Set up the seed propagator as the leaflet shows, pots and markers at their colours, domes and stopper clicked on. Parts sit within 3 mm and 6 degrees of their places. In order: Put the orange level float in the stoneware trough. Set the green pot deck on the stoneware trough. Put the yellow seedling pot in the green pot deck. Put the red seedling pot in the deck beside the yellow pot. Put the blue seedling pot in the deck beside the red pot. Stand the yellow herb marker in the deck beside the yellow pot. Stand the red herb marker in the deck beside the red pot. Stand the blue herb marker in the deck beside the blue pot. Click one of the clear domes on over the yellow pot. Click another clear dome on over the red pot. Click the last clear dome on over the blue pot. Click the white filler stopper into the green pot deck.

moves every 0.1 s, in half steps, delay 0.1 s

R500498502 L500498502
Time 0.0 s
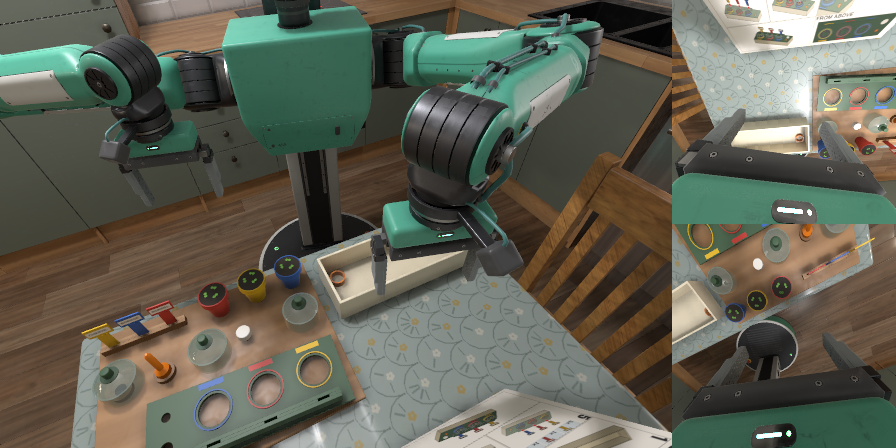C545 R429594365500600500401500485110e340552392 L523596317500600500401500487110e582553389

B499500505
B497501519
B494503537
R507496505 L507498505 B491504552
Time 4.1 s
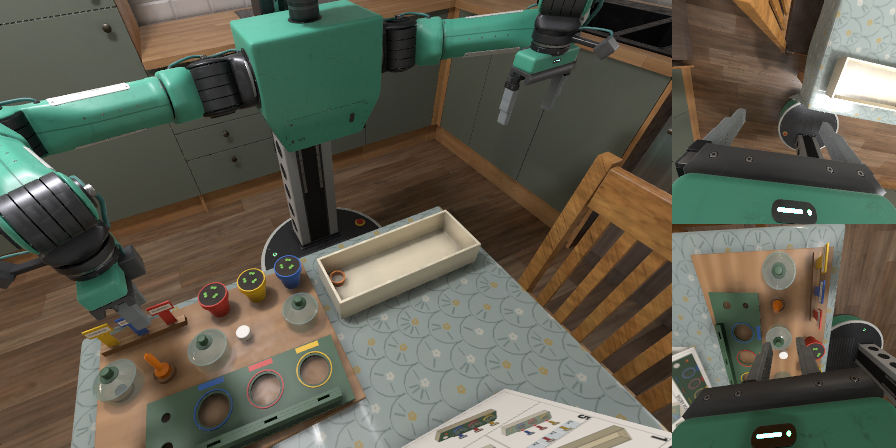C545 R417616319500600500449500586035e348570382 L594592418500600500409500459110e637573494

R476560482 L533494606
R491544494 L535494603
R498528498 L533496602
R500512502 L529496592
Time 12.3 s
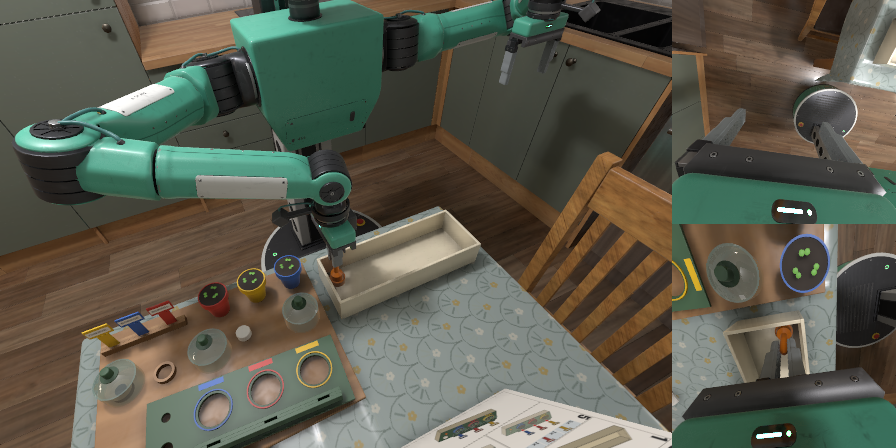C545 R492641364500600500458500591011e402563351 L609591459501600500409500459110e629577541

R498512500
hold
hold
hold
R498500500
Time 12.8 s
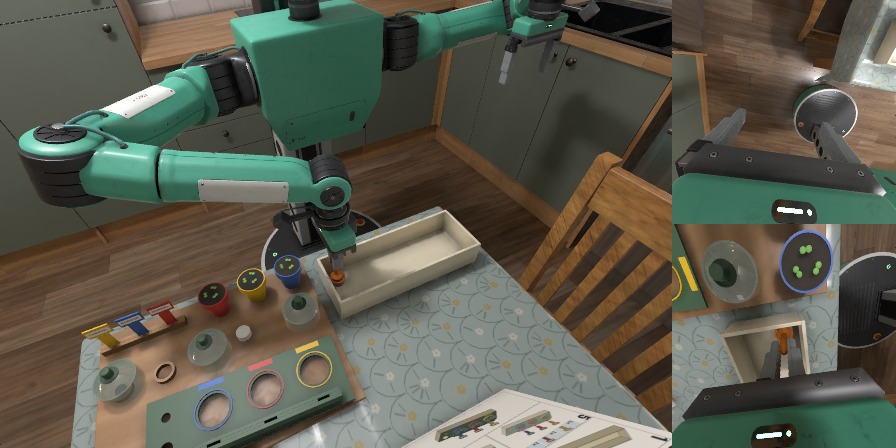C545 R492643364500600500458500591011e402565351 L609591459501600499409500459110e629577541

hold
hold
hold
R498498500
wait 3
R498498502500500500515
hold
hold
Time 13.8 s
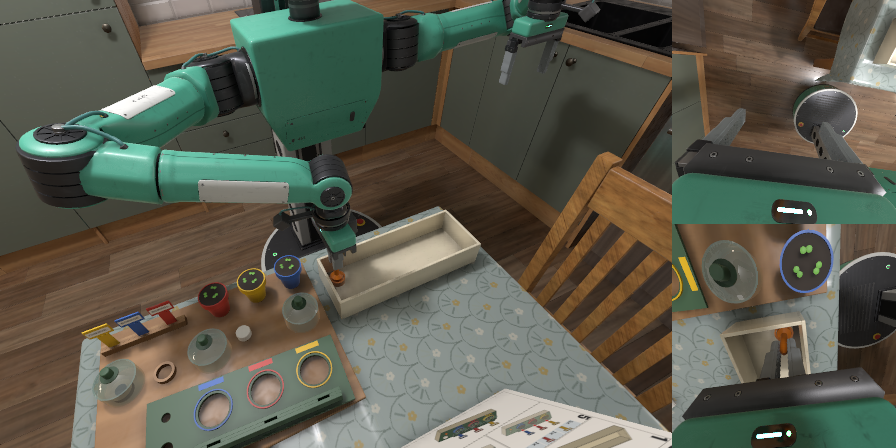C545 R492643364500600500458499591014e402565351 L609591459501600499409500459110e629577541

hold
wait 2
R498486500
R495470497
R486454476
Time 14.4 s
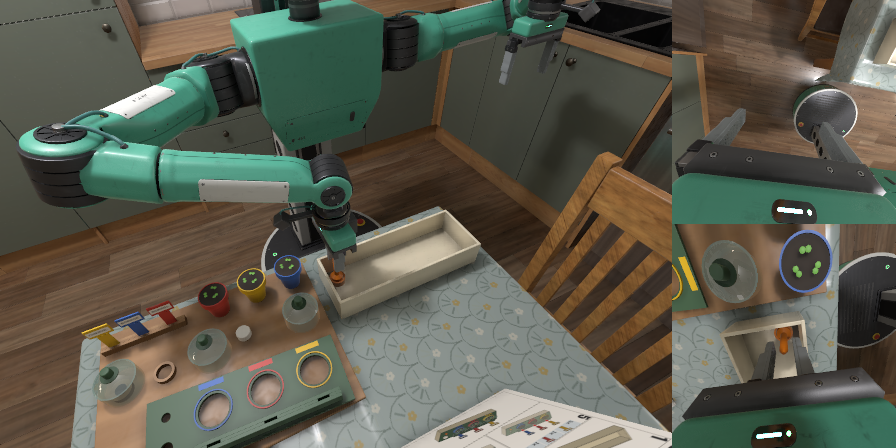C545 R492642364500600500458499591026e402564351 L609591459501600500409500459110e629577541

R473448452500502500500
R460464428
R453484411500502500500
R450498403500502500500e461508511
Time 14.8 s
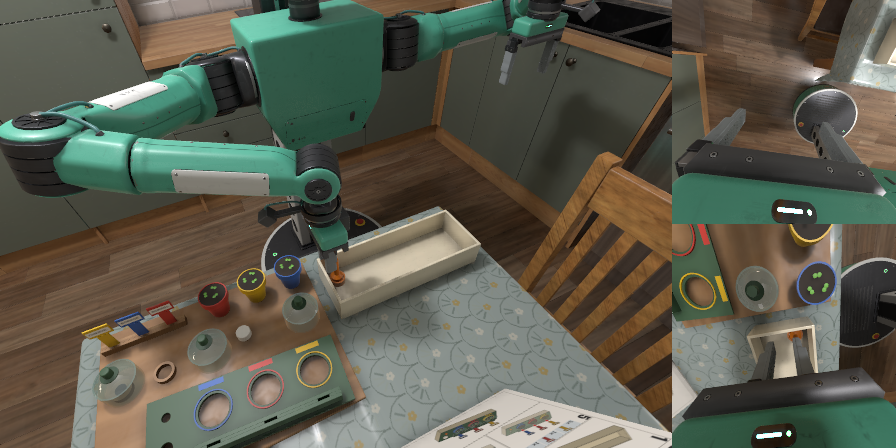C545 R488633354500600500459500591026e395562353 L609591459500600499409500459110e629577541

R450502403498504500503e469506510
R452502405498504500500e473506509
R452502405
R452500403500504500500
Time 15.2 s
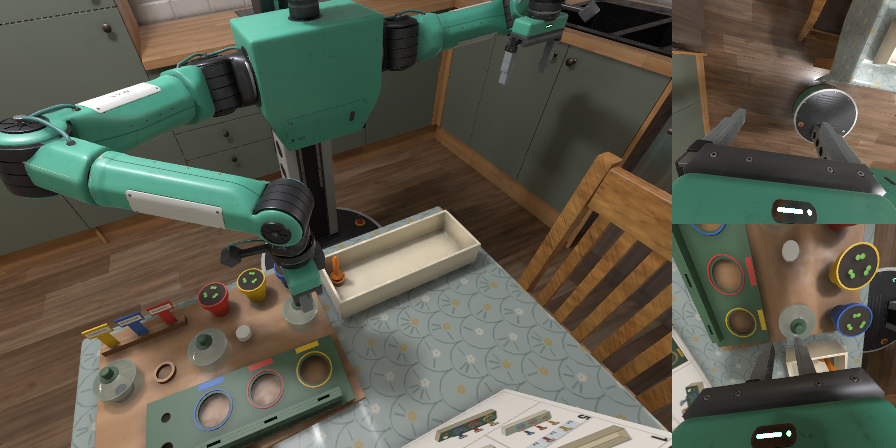C545 R478633333500600500461500592029e388563356 L608591459501600500409500459110e629577541

R452502403
R452502403498504500500
R452500403
R452504405498502500500e515506493
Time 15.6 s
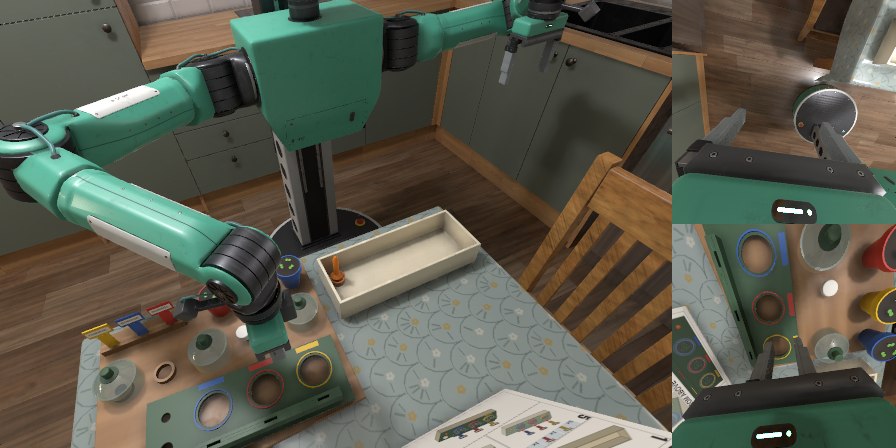C545 R468634312500600501463499593029e386566356 L608591459501600499409500459110e629577541

R453510409498502500500e523506490
R462524424498502500500
R472536444
R484534470
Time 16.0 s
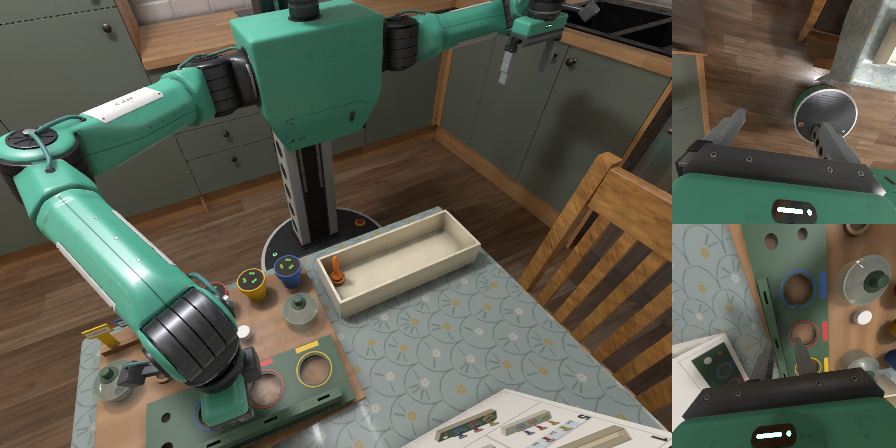C545 R459636292500600500465500594029e389568354 L608591459501600499409500459110e629577541

R497524492
R500512502
R500506502
hold
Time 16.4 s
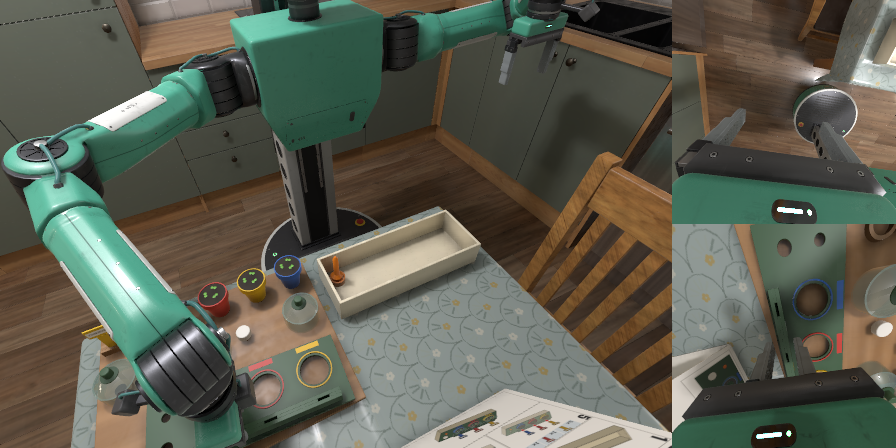C545 R457642288500600500465500594029e391571353 L608591459501600500409500459110e629577541

hold
hold
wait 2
R500508502
R500522502
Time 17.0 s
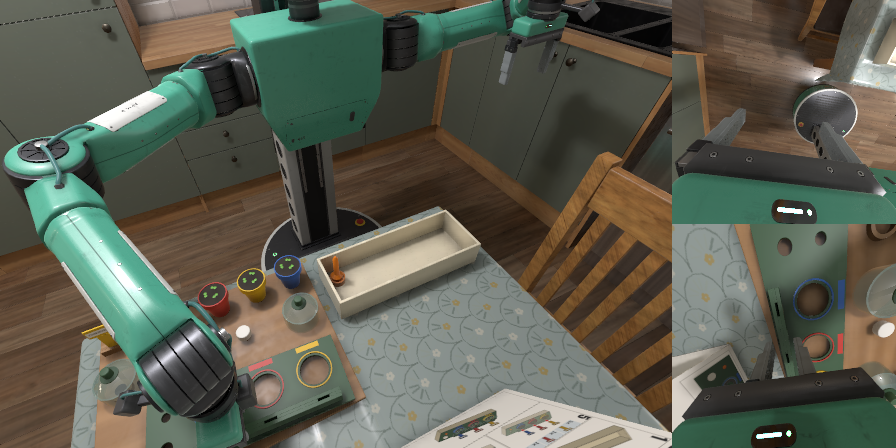C545 R457643288500600500465500594029e391571353 L608591459501600500409500459110e629577541

R500536502
R500542502
R500534500
R500522500500500500497
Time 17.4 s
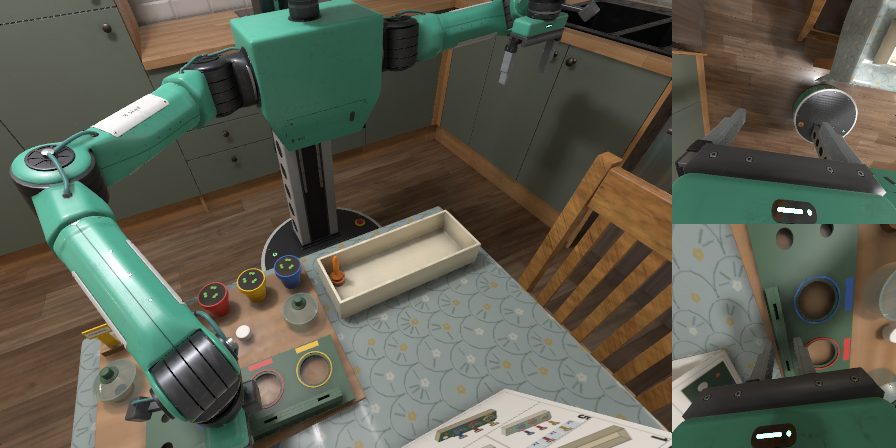C545 R458650288500600500465500594029e392574353 L608591459501600500409500459110e629577541

R500510502500500498497
R498504502
hold
R498500500
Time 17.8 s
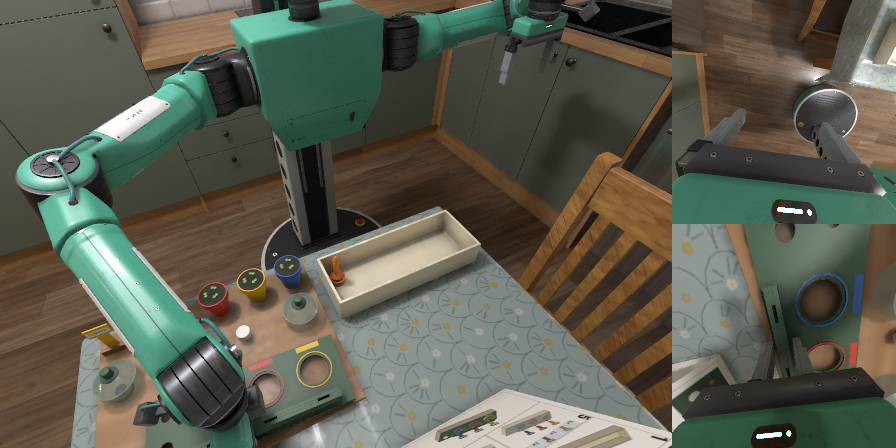C545 R458653288500600500465500594026e392576353 L608591459501600500409500459110e629577541

R498500500500500500474
hold
R498498502
hold
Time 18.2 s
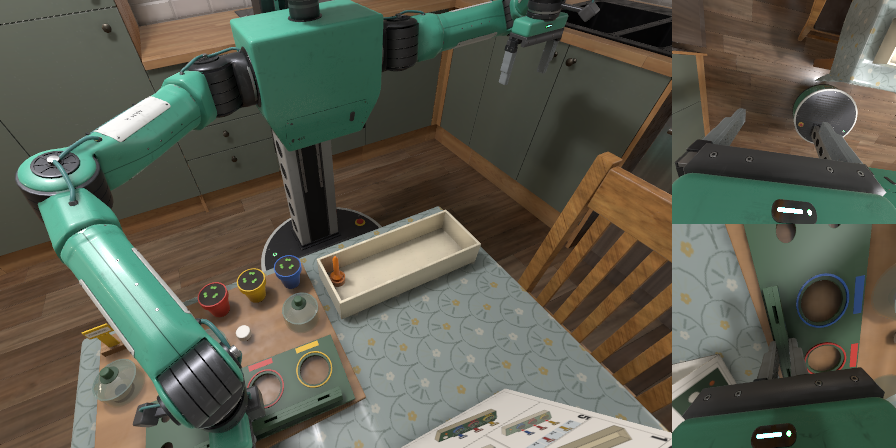C545 R458654288500600500465500594016e392576353 L608591459501600500409500459110e629577541

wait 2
R498482502
R500462502
R505430507
R515408518
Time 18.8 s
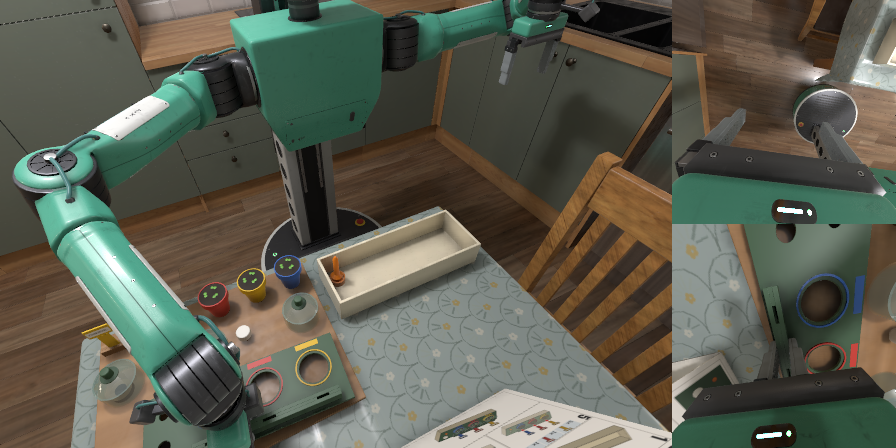C545 R458650288500600500465500594016e392575353 L608591459501600500409500459110e629577541

R535408536e503456504
R554426553e514460499
R567452567
R575474576
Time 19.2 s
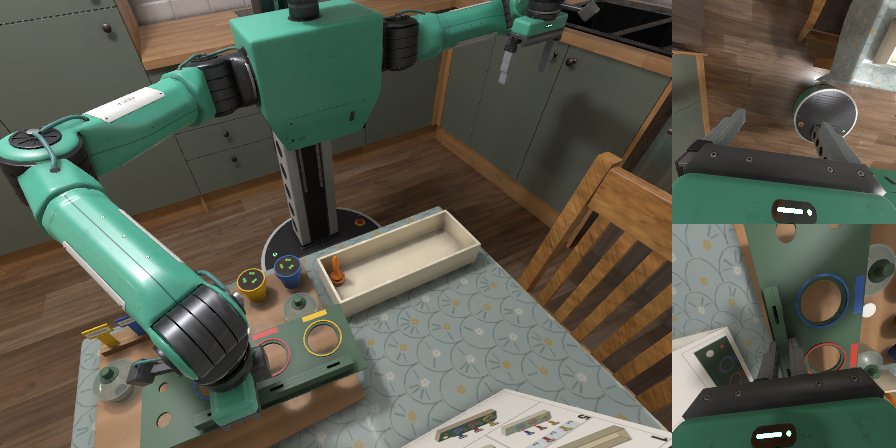C545 R465633295500600499465501594016e392566354 L608590459501600500409500459110e629577541

R577484577500498500500
R577488577500496500500
R577488577e541488491
R579488579502498500500e547482491
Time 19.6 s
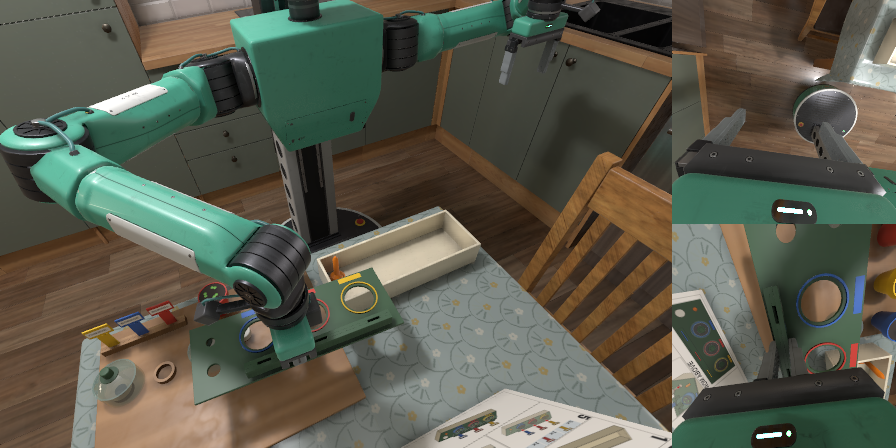C545 R481629311500600499464501593016e397563353 L608591459501600500409500459110e629577541

R577488579502496500500
R577490577
R577488577
R577488577500498498500
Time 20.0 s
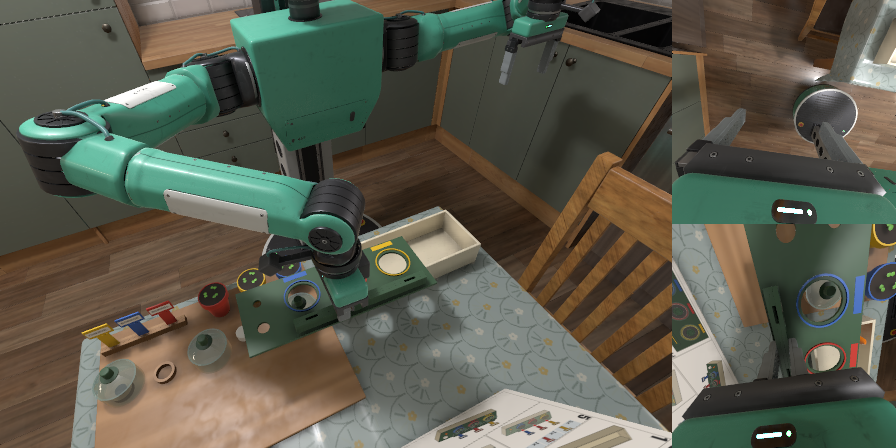C545 R498627328499600499462500592016e408560351 L609591459501600500409500459110e629577541

R575488578500496498500e569484498
R575488578
R577488577502498500500
R575492576
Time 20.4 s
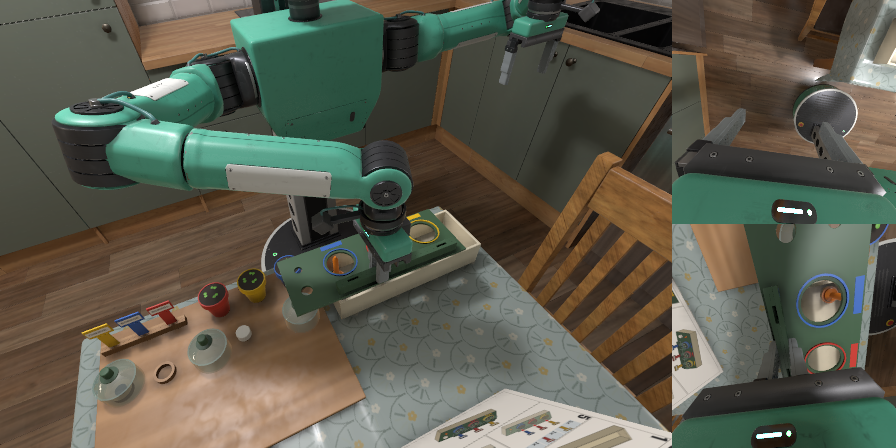C545 R517625347500600499460501592016e426556350 L609591459501600499409500459110e629577541

R562510564
R545526547500498498500
R523530524
R504522509
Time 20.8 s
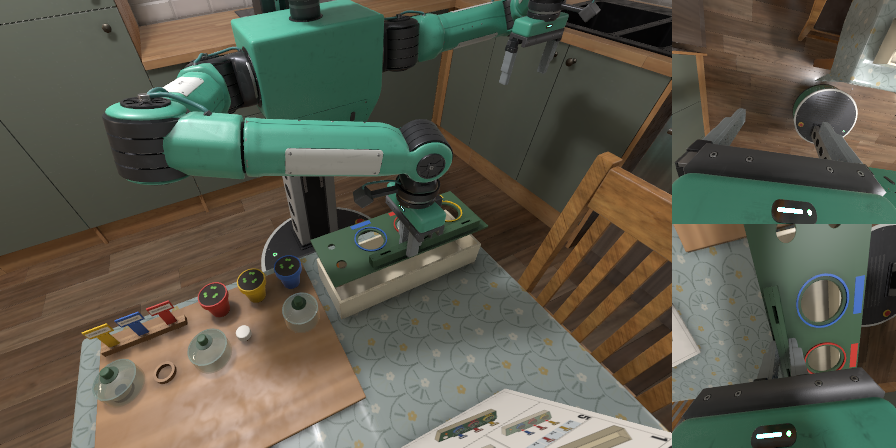C545 R529627359500600499460500591016e436557351 L609591459500600499409500459110e629577541

R496512503
R496504501
R498500500
hold
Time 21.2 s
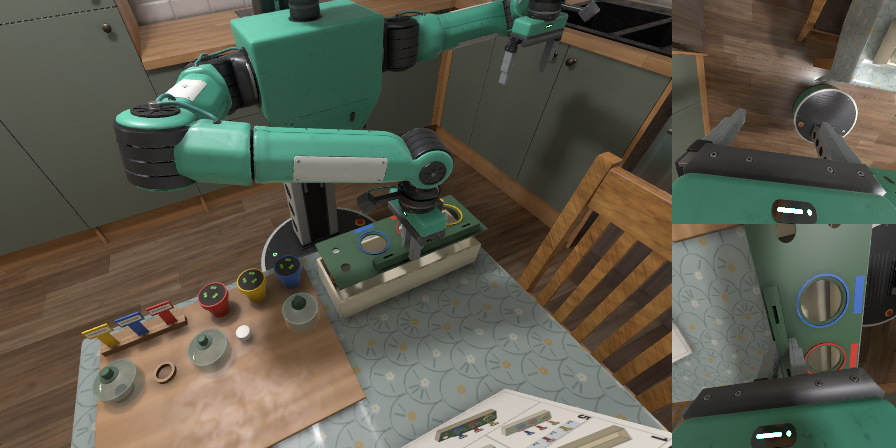C545 R530631360500600499459501591016e437559351 L608591459501600499409500459110e629577541

hold
hold
R496508501
R494520501
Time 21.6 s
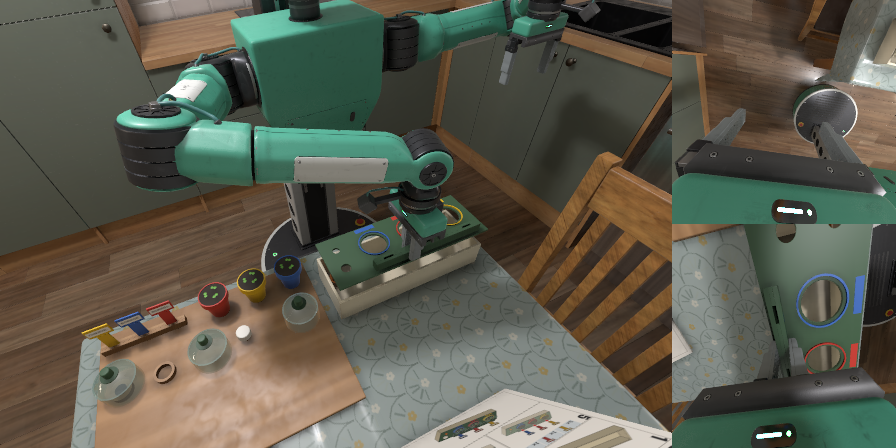C545 R530631360500600499459501591016e438559351 L609591459501600499409500459110e629577541

R494528501e506510499
R496530501
R498526500
R498520500
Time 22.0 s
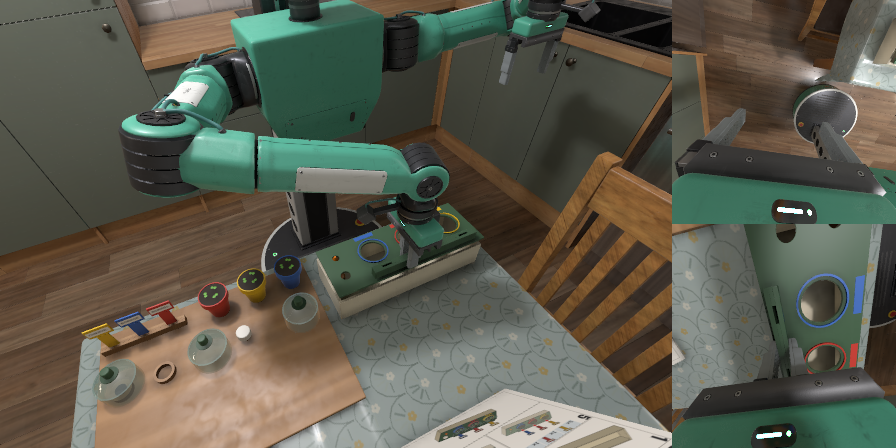C545 R530638360500600499459501591016e438561350 L609591459501600500409500459110e629577541

R498514500
R496510503
R496504501
hold
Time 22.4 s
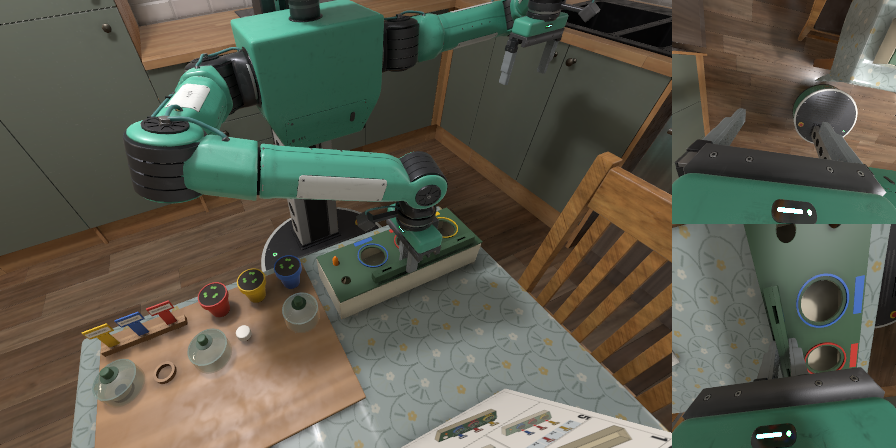C545 R529641360500600500459501591016e438564350 L609591459501600499409500459110e629577541

R498498500
hold
R498498500500500500513
hold
hold
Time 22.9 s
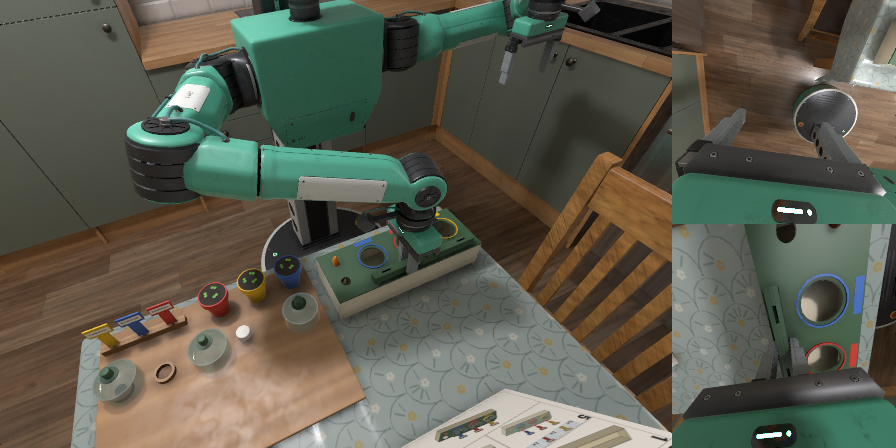C545 R529642360500600500459500591029e438564350 L609591459501600499409500459110e629577541

hold
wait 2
R498484502
R492468501500500500505
R467456500
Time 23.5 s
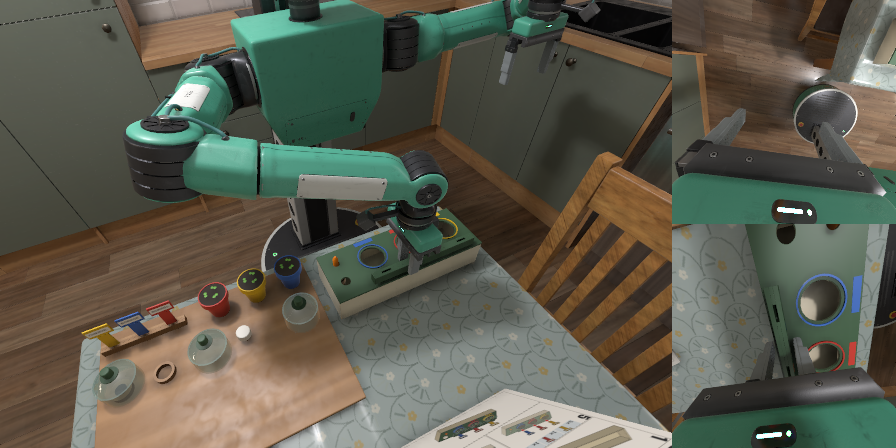C545 R530640360500600500459500591029e438563350 L609591459501600500409500459110e629577541

R437452499500500500505
R412462498
R400480496500500500507
R396490497e401492506
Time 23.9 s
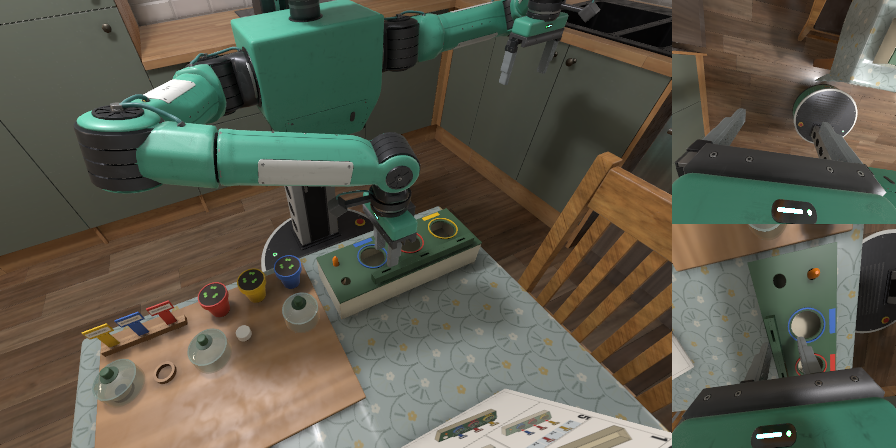C545 R515631359500600499459501591046e426559350 L608591459500600499409500459110e629577540

R394492497502500502506e403492512
R394494497
R394494497500500500506
R394494497
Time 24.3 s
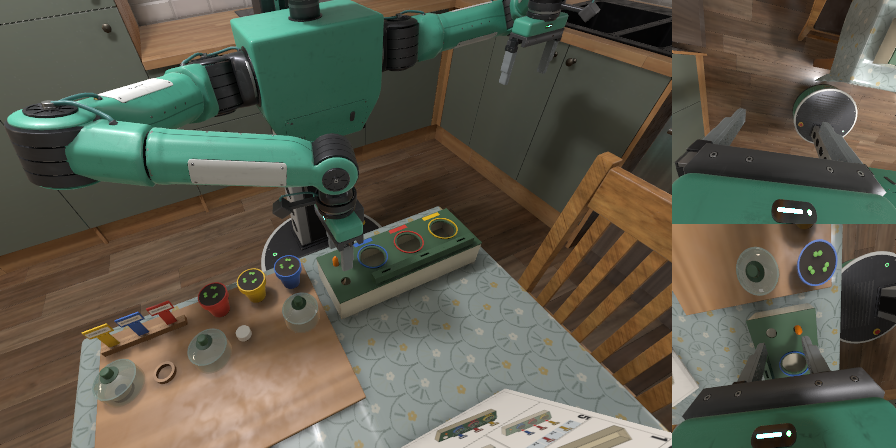C545 R493630358500600500459500591058e403558352 L609591459500600499409500459110e629577541

R395494495500500502507
R395494495
R396494497500500500505e399512549
R394498499e401514557
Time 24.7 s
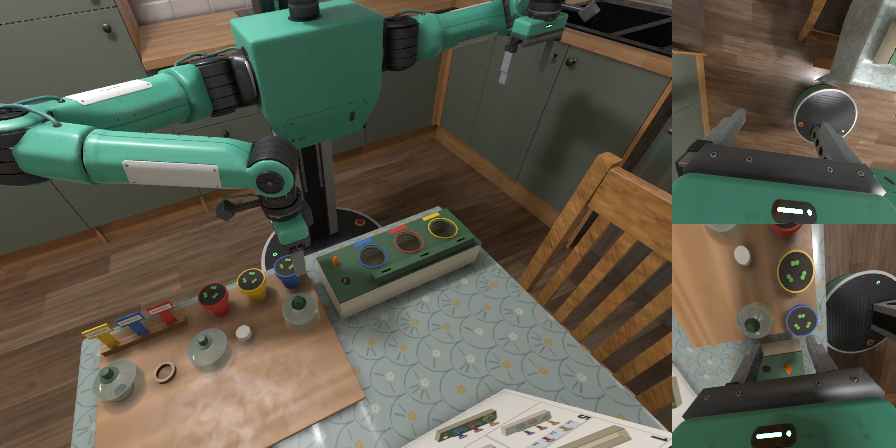C545 R470629357500600500459500591070e380561360 L609591459500600499409500459110e629577541

R398504498502500502504
R416520497
R440532497
R469532499
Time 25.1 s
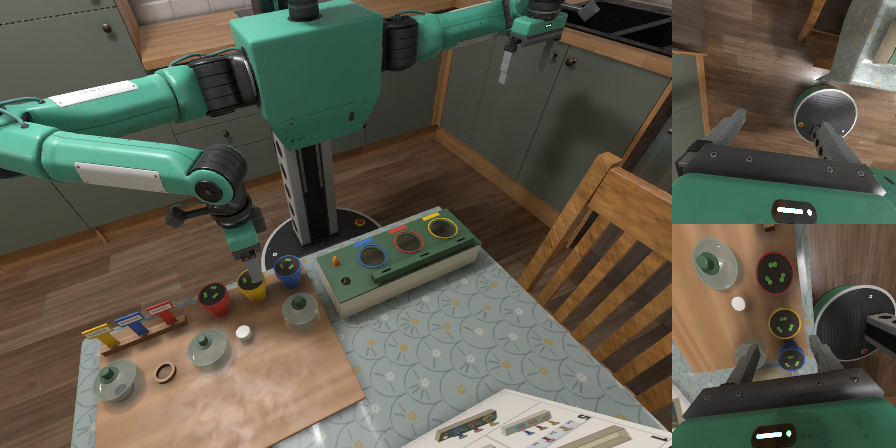C545 R449633356500600500459500591074e358567373 L608590459501600499409500459110e629577541

R490522500
R500512502
R500506502
hold
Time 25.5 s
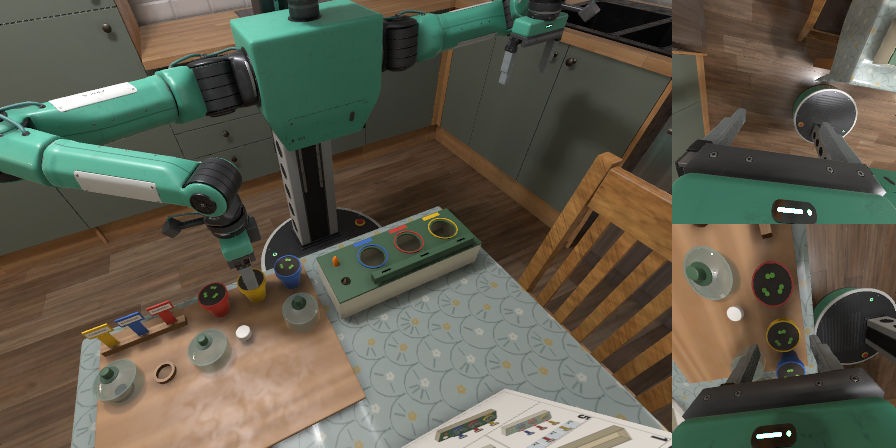C545 R449636355500600500459499591074e357568373 L608591459501600500409500459110e629577541

hold
hold
R498508500
R498518500
R498528500
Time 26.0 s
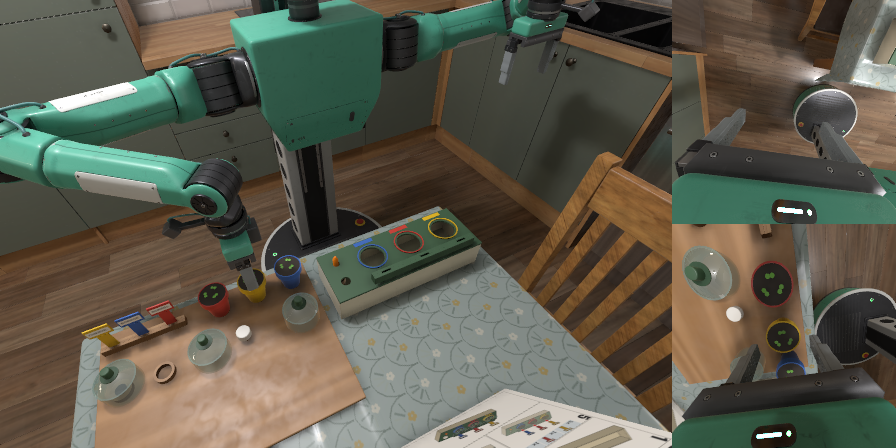C545 R448637355500600500459500591074e357569373 L608591459501600500409500459110e629577540

R498534500
R498528500
R500518502498500500497
R500510502
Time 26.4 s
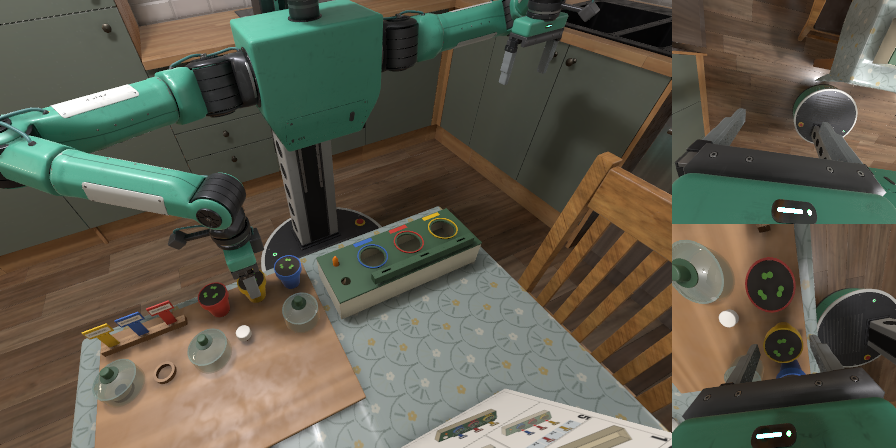C545 R448644355500600501459499591074e358571373 L608591459501600500409500459110e629577541

R498504502
hold
R498500500500500498483
hold
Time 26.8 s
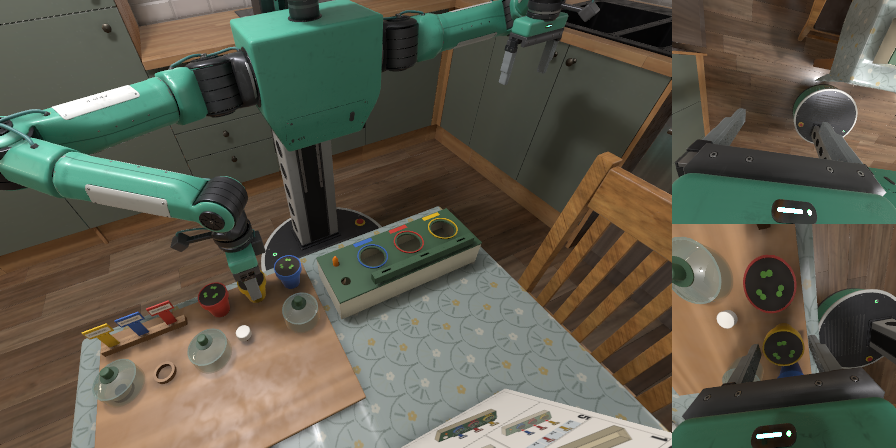C545 R448645355500600500459500591061e358571373 L608591459501600500409500459110e629577541

R498498502500500500500
hold
hold
hold
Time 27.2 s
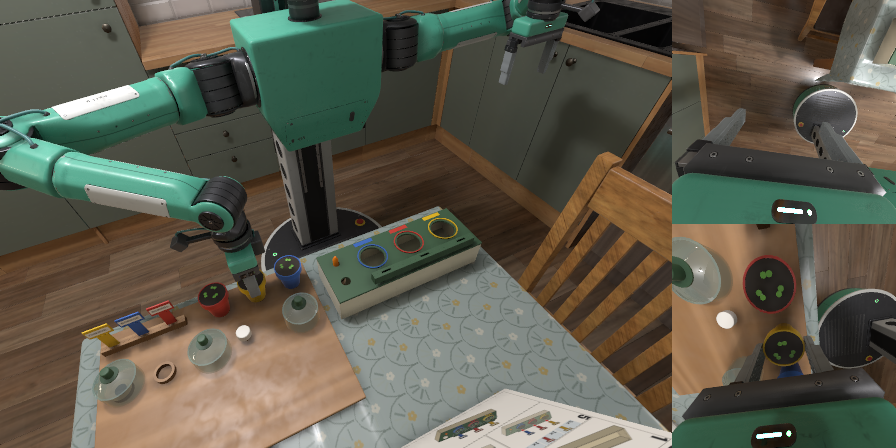C545 R448645355500600500459500591057e358571373 L608591459501600500409500459110e629577541

R500484500
R500464502e500482502
R503434504
R513412506
